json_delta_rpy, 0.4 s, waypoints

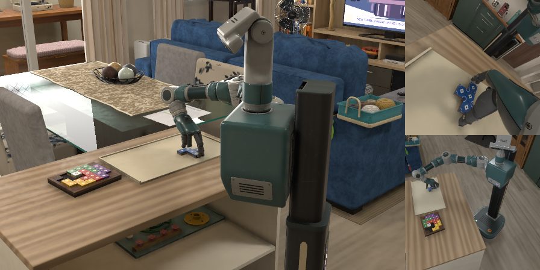R 423 -510 29, 0 0 -100, -84 55 0, 95, tips 15 -8 124, 24 102 126, 6 102 125, -10 40 66, -22 39 60. Base. Camera -241 1220 788, 32 -88 -35, -94 -34 0

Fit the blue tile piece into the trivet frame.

{"arm": {"position": {"x": -0.1, "y": 0.1, "z": -2.0}, "rotation": {"roll": 0.0, "pitch": -0.1, "yaw": 0.0}, "grip": 0.92, "thumb": {"thumb_x": 0.0, "thumb_y": 5.0, "thumb_z": 0.0}, "index": {"index_x": 0.0, "index_y": -2.0, "index_z": 0.0}, "middle": {"middle_x": 0.0, "middle_y": -4.0, "middle_z": 0.0}, "ring": {"ring_x": 0.0, "ring_y": 0.2, "ring_z": 0.2}, "little": {"little_x": 0.2, "little_y": 0.0, "little_z": 0.1}}, "base": {"forward": 0.1, "left": 0.1, "turn_left": 0.0}}
